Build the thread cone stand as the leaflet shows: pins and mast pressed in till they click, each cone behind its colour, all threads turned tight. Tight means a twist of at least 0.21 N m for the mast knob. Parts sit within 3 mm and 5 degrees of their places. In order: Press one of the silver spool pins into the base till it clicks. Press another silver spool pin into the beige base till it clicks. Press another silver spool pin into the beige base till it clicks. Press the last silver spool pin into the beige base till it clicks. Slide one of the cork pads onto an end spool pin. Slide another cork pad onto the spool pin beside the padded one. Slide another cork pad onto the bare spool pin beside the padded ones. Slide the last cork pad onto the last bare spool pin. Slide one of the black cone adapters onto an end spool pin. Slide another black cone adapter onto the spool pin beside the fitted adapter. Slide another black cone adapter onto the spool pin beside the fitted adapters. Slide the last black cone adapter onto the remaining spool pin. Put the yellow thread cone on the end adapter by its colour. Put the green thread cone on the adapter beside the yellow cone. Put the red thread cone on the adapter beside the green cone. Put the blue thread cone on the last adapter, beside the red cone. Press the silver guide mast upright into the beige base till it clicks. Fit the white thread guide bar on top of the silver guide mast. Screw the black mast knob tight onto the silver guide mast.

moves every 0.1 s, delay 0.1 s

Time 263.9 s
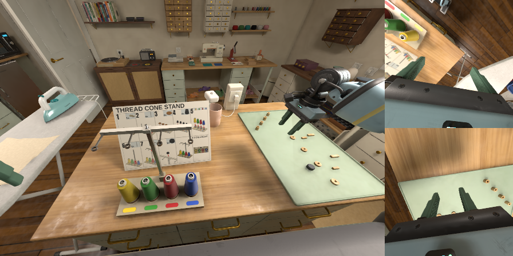C542 R600597351487599506478492597048e627558277 L392570273500600500414500448110e351546216

R535525481499482496500
R535525482500482497500
R535524482500483497500
R535524481499483496500
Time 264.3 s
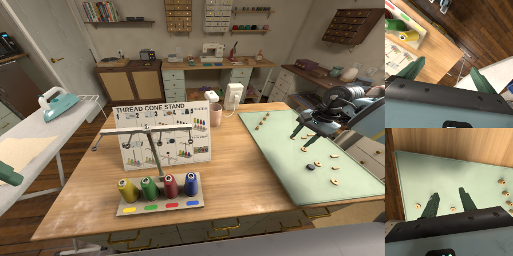C542 R615608343491600502452494588048e633559267 L392570273500600500414500448110e352546216

R535525481499482496500
R535526482500482497500
R532529484500484497500
R527532486499486497500
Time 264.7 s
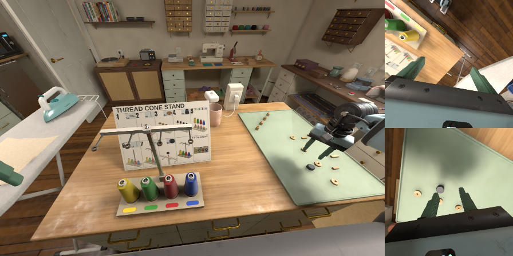C542 R631620335497600501431498572048e637559259 L392570273500600500414500448110e352546216

R517528491499491498500
R508521496500496499500
R502512499
hold
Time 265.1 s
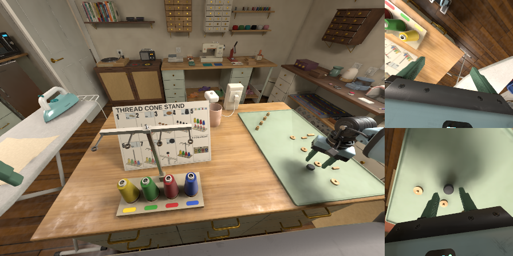C542 R637631331500600500422500563048e638560256 L392570273500600500414500448110e352546216

hold
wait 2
R502508501
R503517502
R502522501
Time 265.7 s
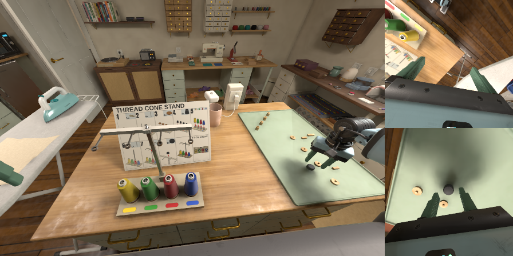C542 R638633332500600500423500563048e638561257 L392570273500600500414500448110e352546216

R501520501501500500460
R500513500501500500460
R500505500500500500460
hold
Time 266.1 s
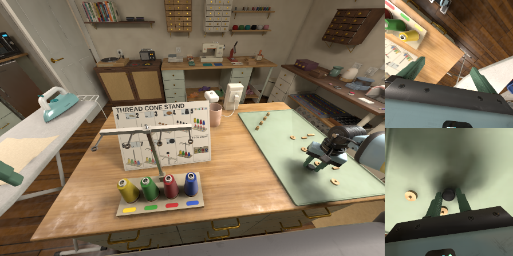C542 R638641332500600500423500563029e637564258 L392570273500600500414500448110e352545216

hold
hold
R500499500
R499494500
R498480500
